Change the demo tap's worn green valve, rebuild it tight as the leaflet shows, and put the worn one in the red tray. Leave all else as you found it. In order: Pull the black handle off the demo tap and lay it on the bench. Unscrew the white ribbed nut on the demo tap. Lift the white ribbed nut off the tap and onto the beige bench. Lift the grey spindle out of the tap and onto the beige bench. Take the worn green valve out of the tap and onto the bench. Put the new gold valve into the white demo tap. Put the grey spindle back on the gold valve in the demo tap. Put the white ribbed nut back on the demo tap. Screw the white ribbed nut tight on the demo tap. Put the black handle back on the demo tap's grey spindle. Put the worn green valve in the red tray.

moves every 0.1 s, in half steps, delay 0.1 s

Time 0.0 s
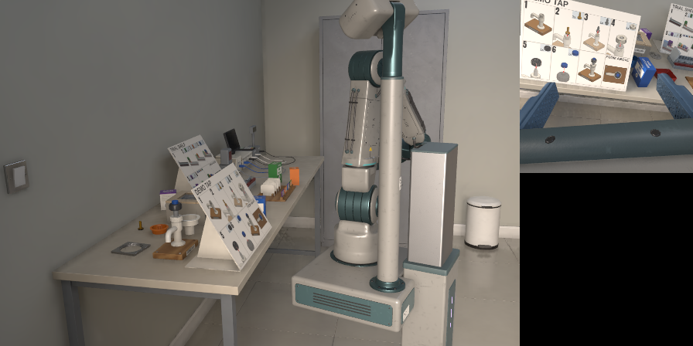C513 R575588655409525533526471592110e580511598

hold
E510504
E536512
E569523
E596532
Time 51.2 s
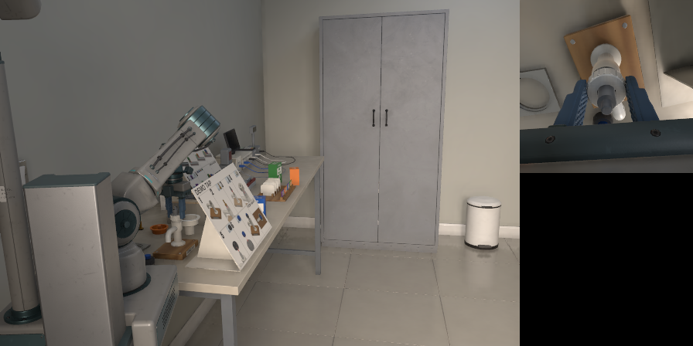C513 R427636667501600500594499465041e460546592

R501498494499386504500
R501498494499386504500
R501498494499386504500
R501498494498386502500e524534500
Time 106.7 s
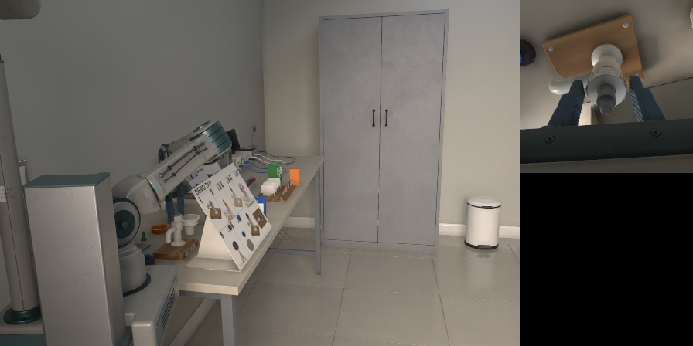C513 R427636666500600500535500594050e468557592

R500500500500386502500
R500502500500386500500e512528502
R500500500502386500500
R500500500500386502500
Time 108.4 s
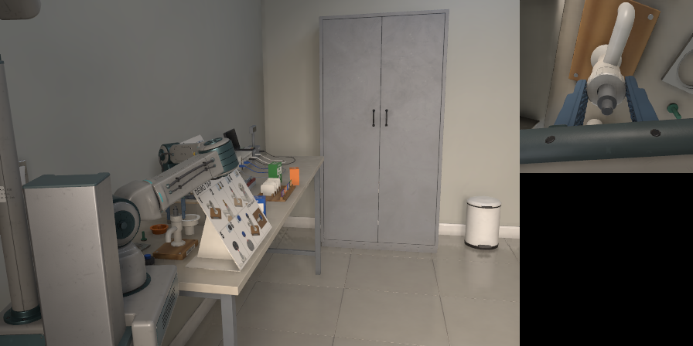C513 R427636666500600500401500487041e473569593

R500500500
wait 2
R500500500500534500500
R500500500500568500500
R500500500500594500500
R500500500500606500500e496486499
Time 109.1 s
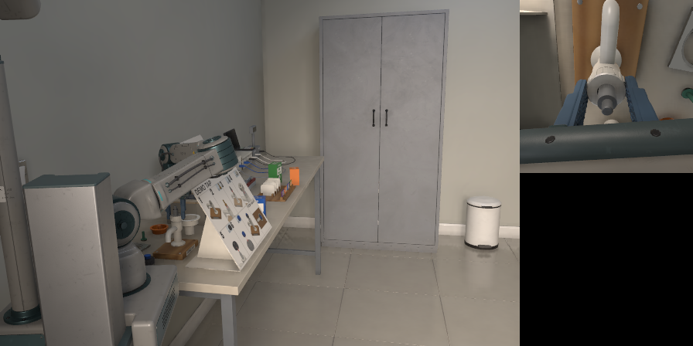C513 R427636666500600500402500519041e472567593

R500500500498612498500
R500500500498614498500
R500500500498616498500e492480499
R502500500498616498500
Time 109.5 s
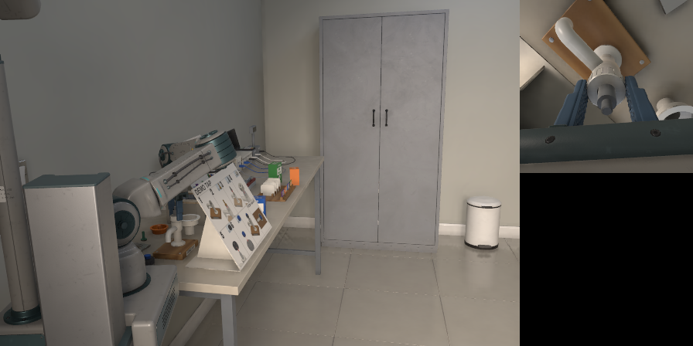C513 R427636666500600501447499584041e471563592

R502500500498614498500
R502500498498614498500
R500500498498614500500e488480500
R500500498498614500500
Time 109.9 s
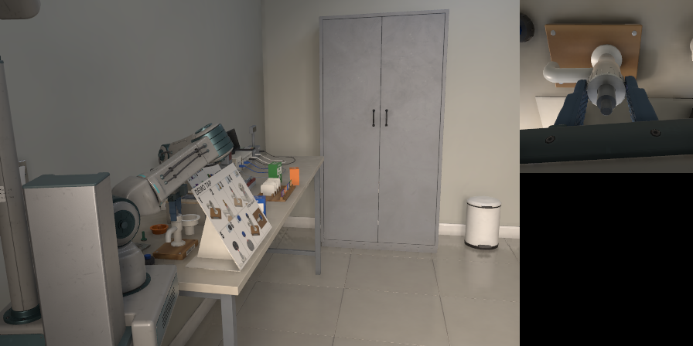C513 R427636666500600501527499596041e469558592

R500500498496614499500
R500500498496614499500
R500500498498614500500e486478500
R500500498498616500500
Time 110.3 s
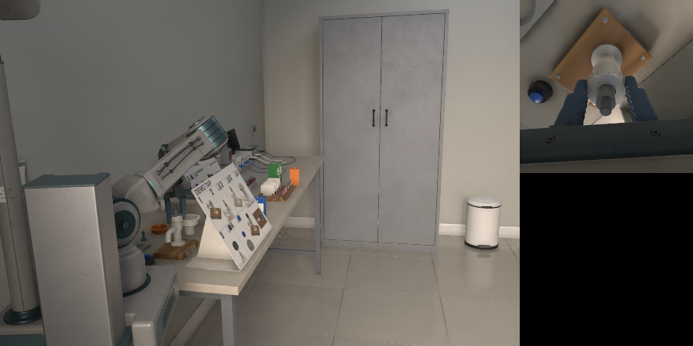C513 R427637666500600500589500545041e465553592

R500500498498616500500
R500500498498614500500
R500500498498614498500
R500500498498614498500
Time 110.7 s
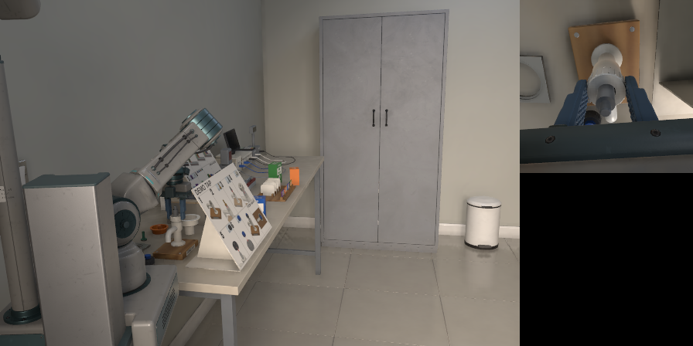C513 R427637666499600500593501464041e462548592

R500500498498614498500e478478499
R500500498498614498500
R500500498498614498500
R500500498498614500500
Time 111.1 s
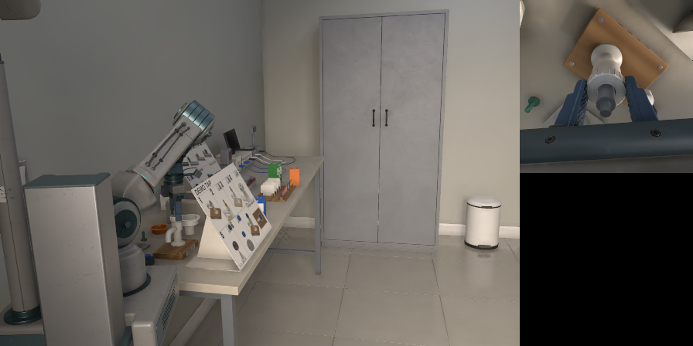C513 R427637666499600501536501407041e457543592

R500500498496614499500
R500500498496612499500
R500500500496602499500
R500500500498584500500
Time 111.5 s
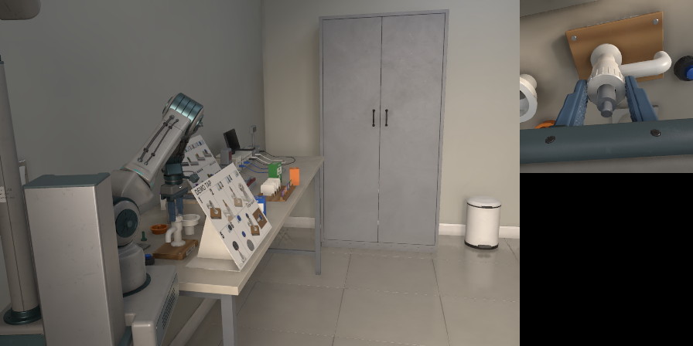C513 R427637666500600501456501410041e450537592

R500500500498550500500
hold
hold
hold
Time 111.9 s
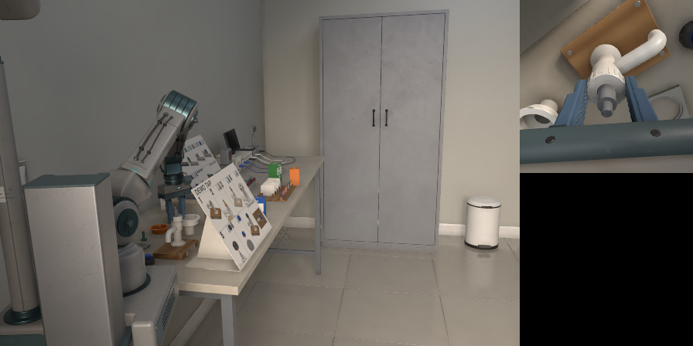C513 R427637666500600500431500427040e446535592

R500500500500500500514
R500500500500500500510
hold
hold
R500500500500482502500
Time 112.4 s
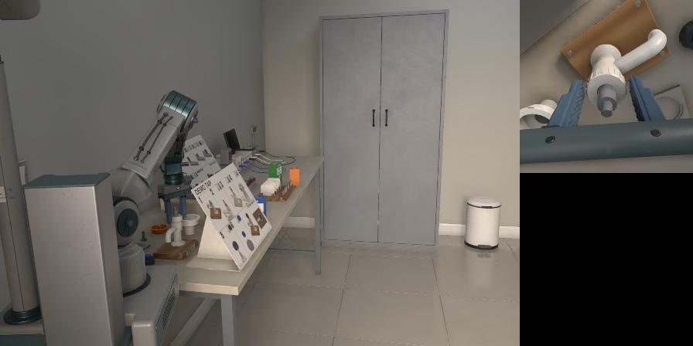C513 R427637666500600500431500427050e446535592

R500500500500450502500
R500500500500420500500e531518499
R500500500500400500500
R500500500502390500500
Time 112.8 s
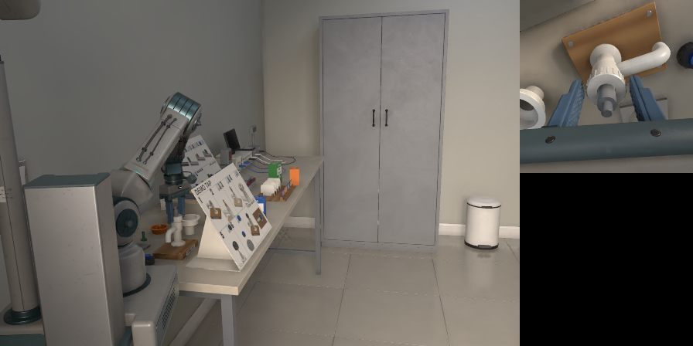C513 R427637666500600500458500409050e449537592

R500500498502386502500
R500500498500386502500
R500500500500386500500
R500500502502386500500
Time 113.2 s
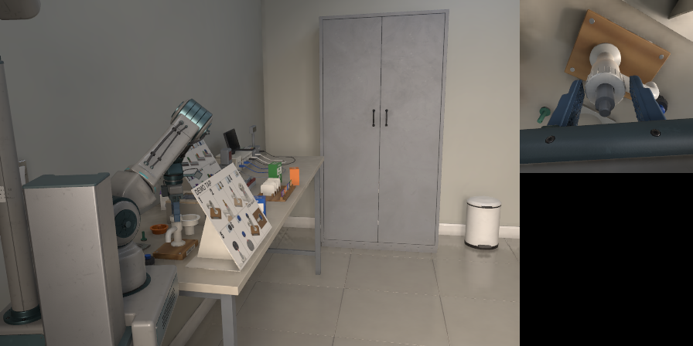C513 R427637666500600500538500407050e456542592

R500500500502386502500
R500500498500386502500
R500500500500386500500
R500500500502386500500e524530502
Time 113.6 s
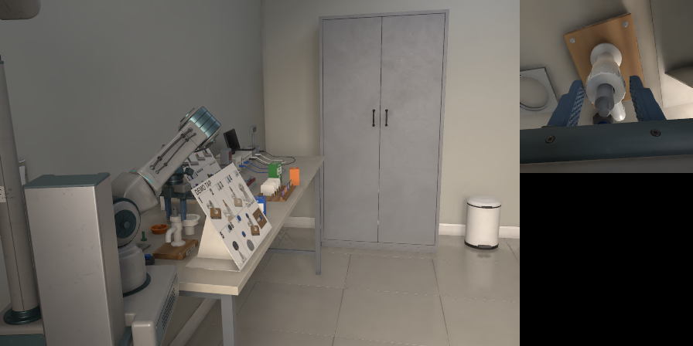C513 R427637666500600500594500466050e461547592

R500500500502386502500
R500500500500386502500
R500500500500386500500
R498500500502386502500
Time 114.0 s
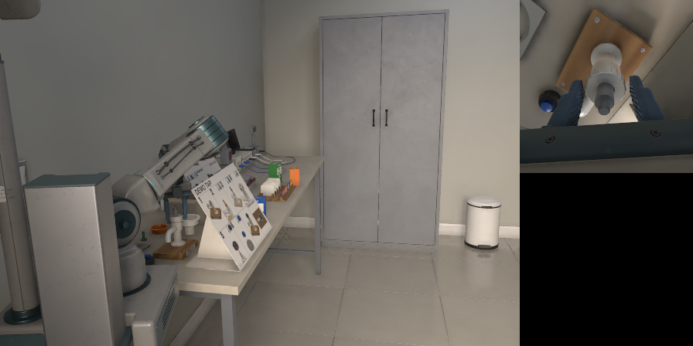C513 R427637666500600500589500546050e466553592

R500500500500386502500
R502500500500386500500
R498500500500386500500e514530502
R498500500502386502500
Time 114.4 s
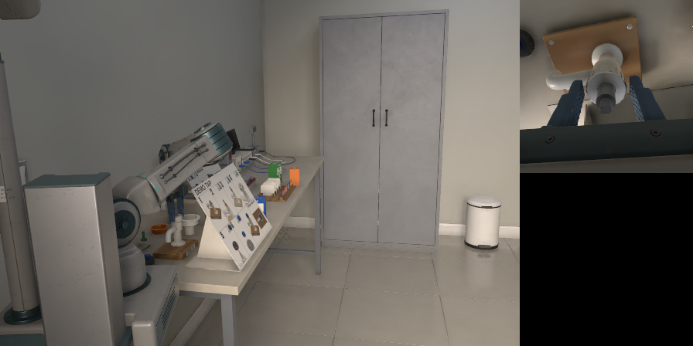C513 R427637666500600500525500597050e468558592

R500502500500386502500
R500500500500386502500
R500500500500386502500
R502500500502386500500
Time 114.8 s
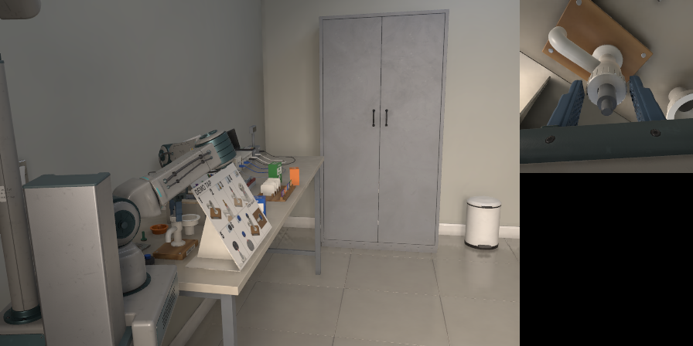C513 R427637666500600500445500584050e471564593

R500500500502386500500e508524501
R498500500500392502500
R500500500500406502500
R500500500500434500500
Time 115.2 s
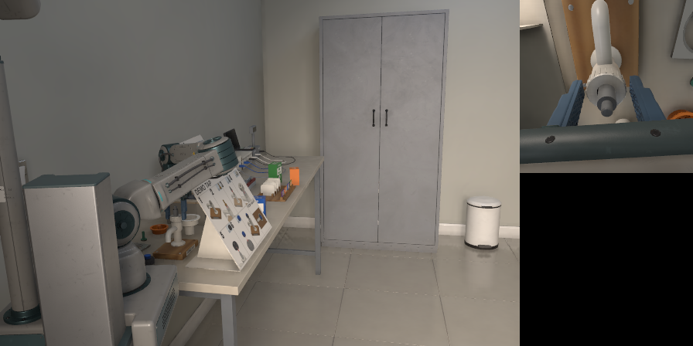C513 R427637666500600500401500517050e472568593

R500500498500468500500
hold
R500500500
R498500500500500500480
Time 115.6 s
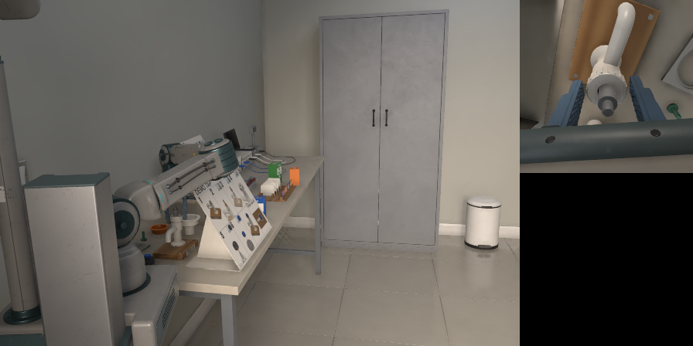C513 R427637666500600500401500487050e473569593

hold
hold
hold
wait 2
R500500500500524498500
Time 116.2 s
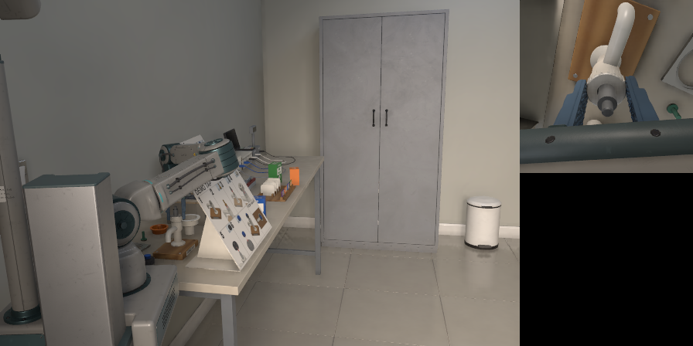C513 R427637666500600500401500487041e473569593

R500500500500552498500
R500500500500580498500
R500500500498602498500e496488499
R500500500498612498500
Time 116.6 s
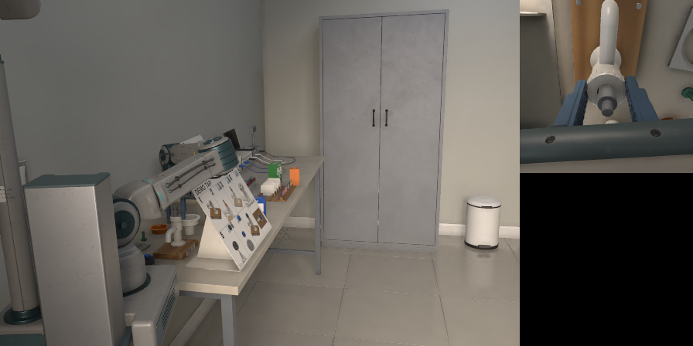C513 R427637666499600500402499520041e472567593

R500500500498614498500
R502500500499614496500
R502500500496614497500e488480502
R502500500496614497500
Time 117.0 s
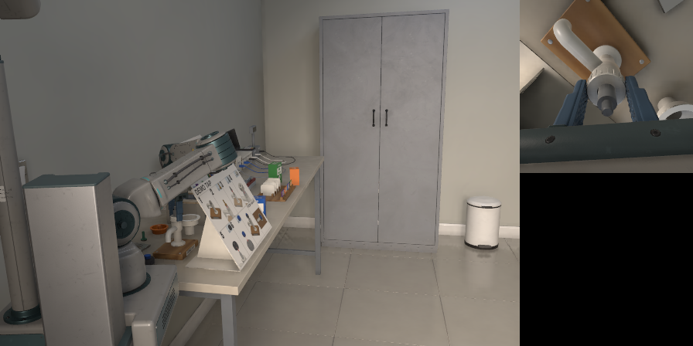C513 R427637666499600501448499586041e471563592

R500500498496616497500
R500500498496616497500e488480500
R500500498498614498500
R500500498498614500500
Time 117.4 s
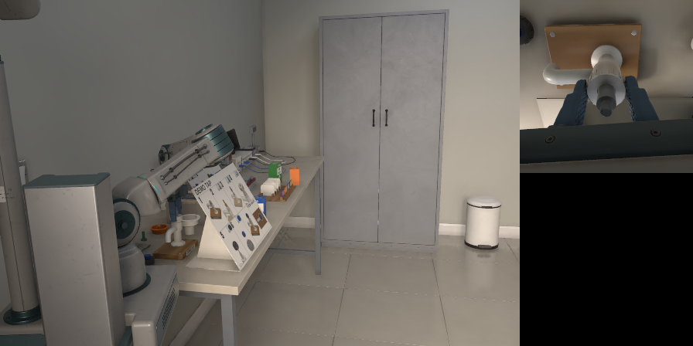C513 R427637666500600501529499596041e469559592

R500500498498614500500
R500500498498614500500
R500500498496614499500e484480502
R500500498496614499500
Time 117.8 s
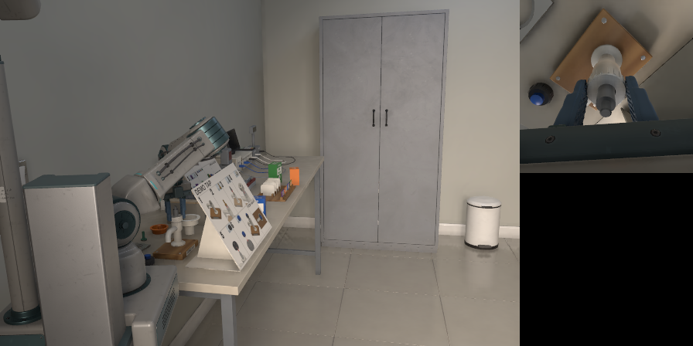C513 R427637666500600501590500543041e465553592

R500500498498614500500
R500500498500616500500
R500500498498616498500
R500500498498614498500e478476501
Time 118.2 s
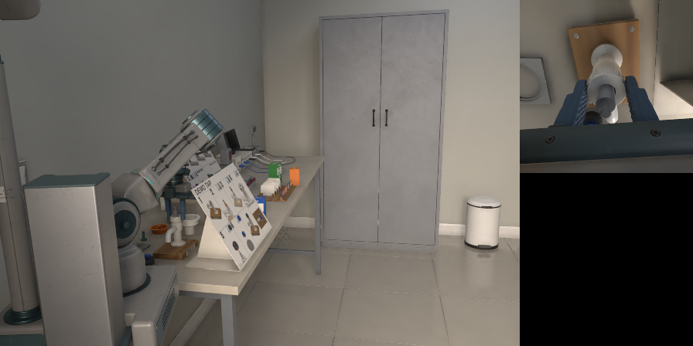C513 R427637666500600500592501462041e461548592

R500500498498614498500
R500500498498614498500
R500500498498610498500
R500500498496592499500
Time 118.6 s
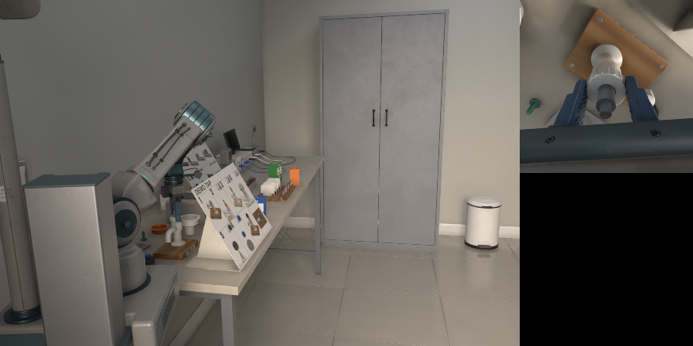C513 R427637666499600501534501406041e456542592

R500500498496572499500
R500500498496566499500
R500500500498566500500
R500500500498558500500
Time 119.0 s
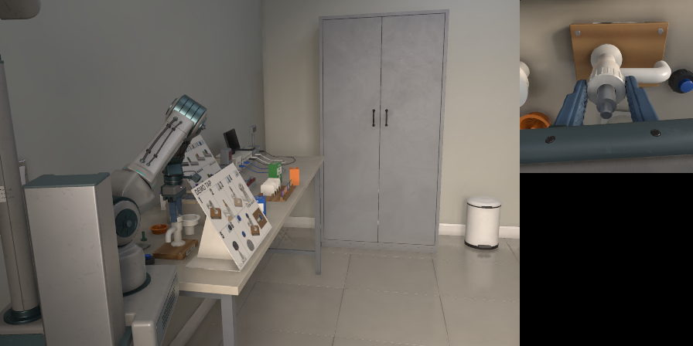C513 R427637666500600501475501403041e451538592

R500500500498548500500
R500500500498538500500
R500500500498530500500e498502502
R500500498500518500500
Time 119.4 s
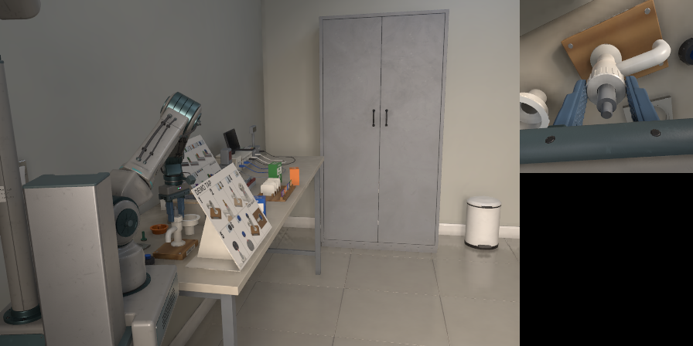C513 R427637666500600500444500417042e448536592

R502500498
hold
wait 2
R502500498498502500500
R502500498498506500500
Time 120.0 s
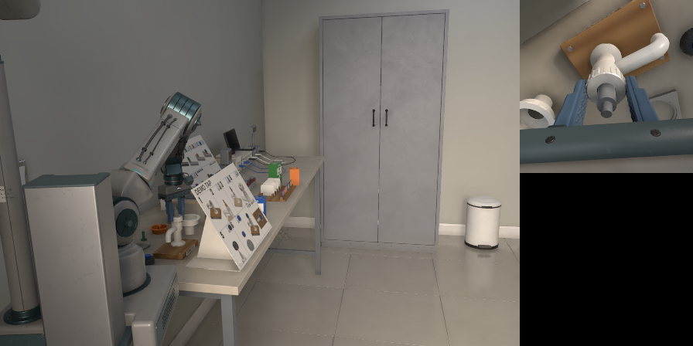C513 R427637666500600501438500422041e448537592

R502500498498508500500
R500500498500510500500
R500500498500512500500
R500500500500512500500
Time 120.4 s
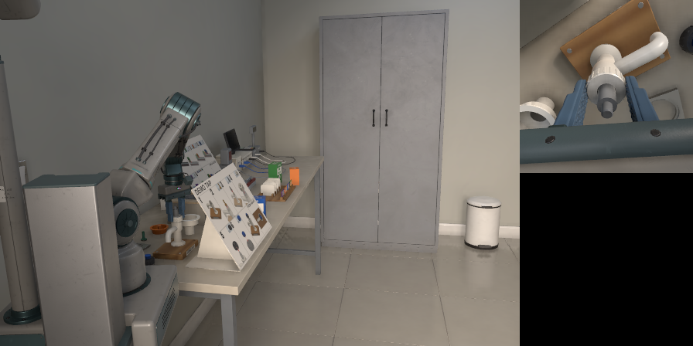C513 R427637666500600500434500425041e448536592

R500500500500510500500
hold
R500500500500504500500
hold
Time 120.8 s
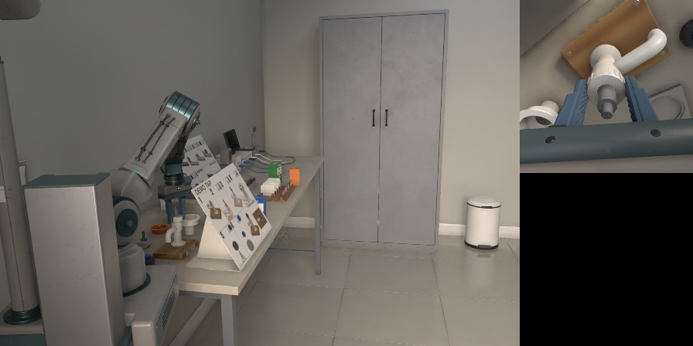C513 R427637666500600500430500429041e447536592

hold
R500500500500508500500
R500500500500516500500
R500500500500520500500
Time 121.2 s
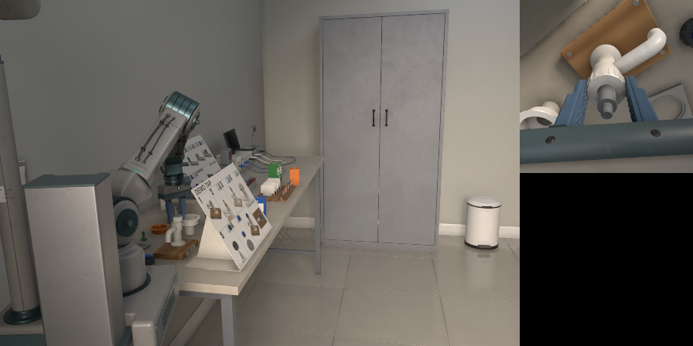C513 R427637666500600500428500431041e447536592

R500500500500518500500
R500500500498518500500
R500500500498516500500
R500500500500512500500
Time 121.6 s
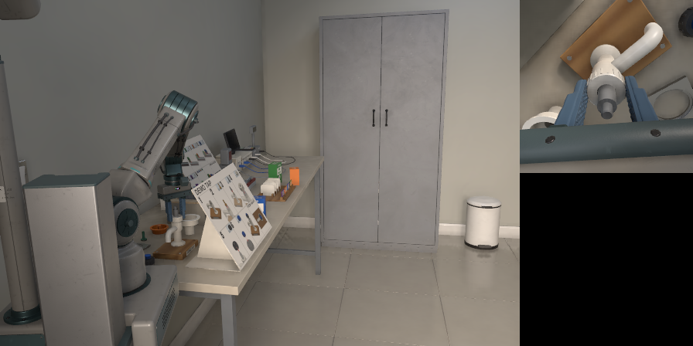C513 R427637666500600500421500439041e446535592

hold
R500500500500500500500
hold
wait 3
R500500500500498500518
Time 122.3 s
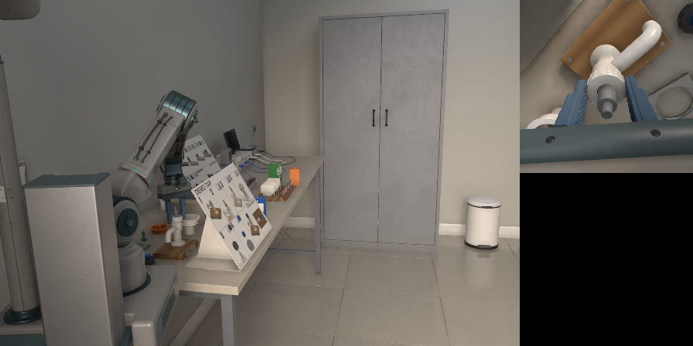C513 R427637666500600500419500441040e446535592

hold
hold
hold
R500496500
R500480500
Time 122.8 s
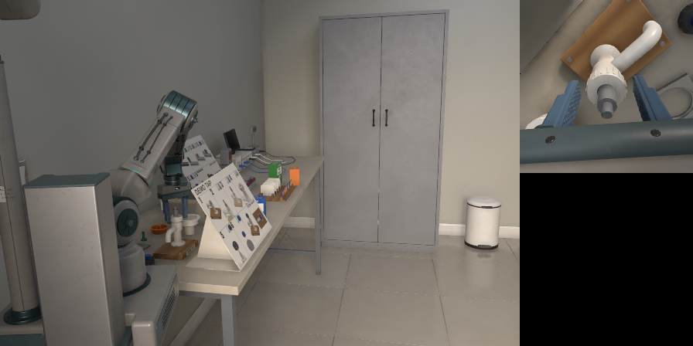C513 R427637666500600500420500440058e446535592

R500460498
R495434491
R487422482500494500500
R475442466502464498500
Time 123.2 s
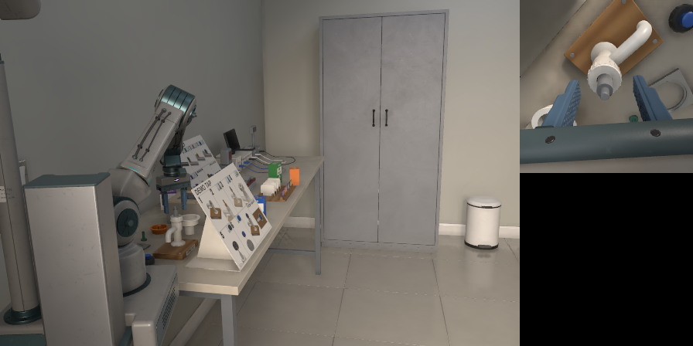C513 R426627665500600500420500440058e445531589

R467478449505430497500
R458504433509410491500
R451518424514404486500e497456451
R446522417519404481500e483452451
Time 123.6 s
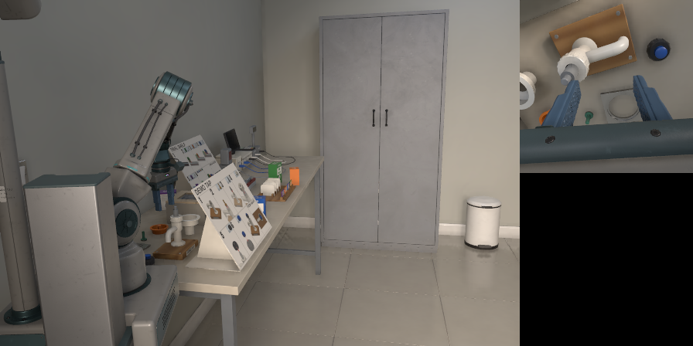C513 R419623653504600506460507409058e445522581

R447524419520406475504e462450454
R450528426521408465500e435452464
R455536435523410455500e418464480
R469546451522418451500e422488508
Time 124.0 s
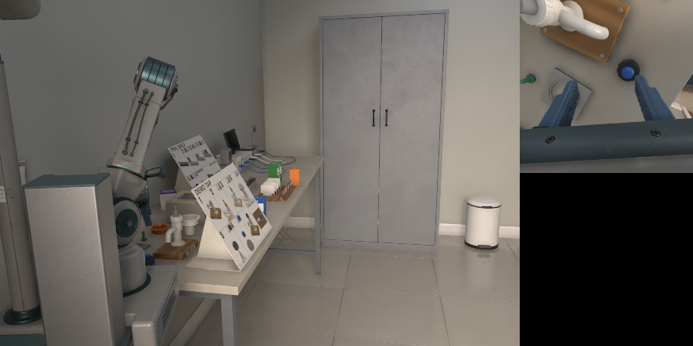C513 R407629637514595527531522407062e437512572

R482554469522428449500e437516539
R494558489520442448500e453542568
R498558502520452450500
R499548506516466458500
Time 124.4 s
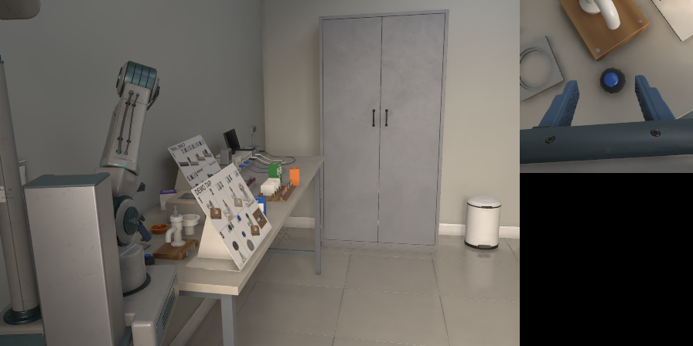C513 R404641631529581551577512437062e423514578

R501536506511478469500
R503520505507488483500
R502508502503496492500
hold
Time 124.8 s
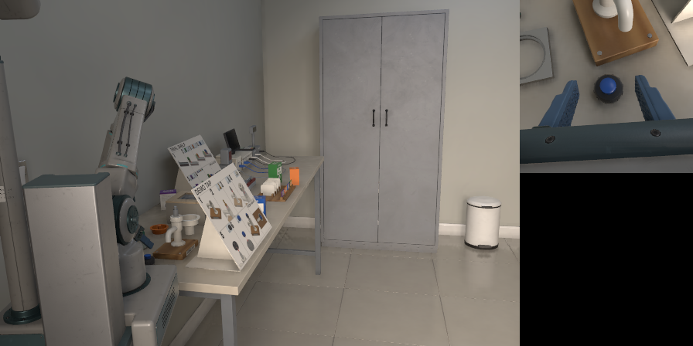C513 R404647632535571561587500450062e417525591

hold
R503512505
R507528509
R508542513
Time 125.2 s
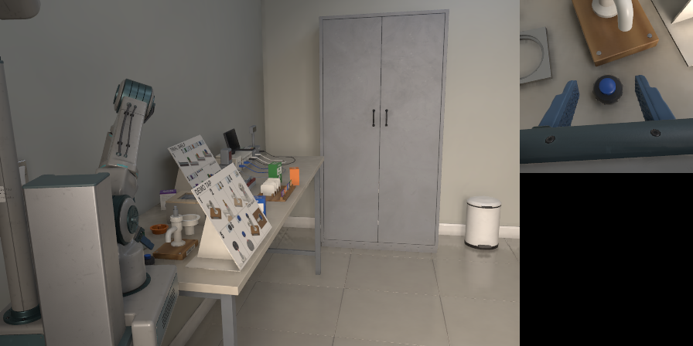C513 R404649633535571561586500450062e416526592

R508548515
R508544513
R506536511
R505528509
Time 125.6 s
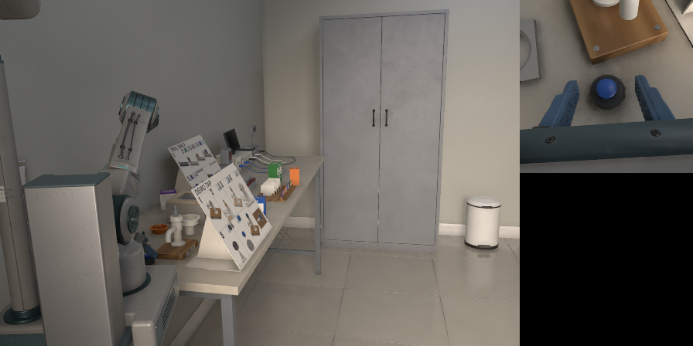C513 R406658636536571560586500449062e417535599

R505524507
hold
R500504500
hold
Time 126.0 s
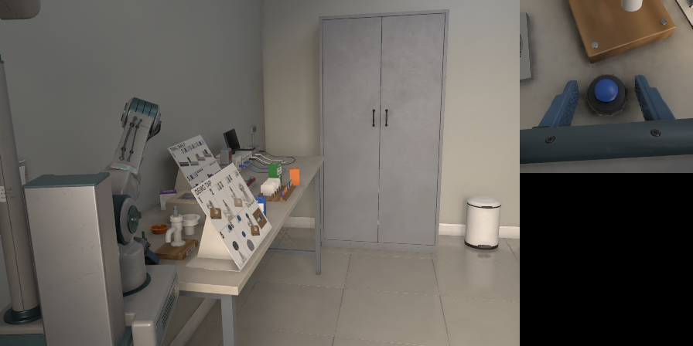C513 R406662637535571561586500450062e418539602

R500500500500500500468
hold
hold
hold
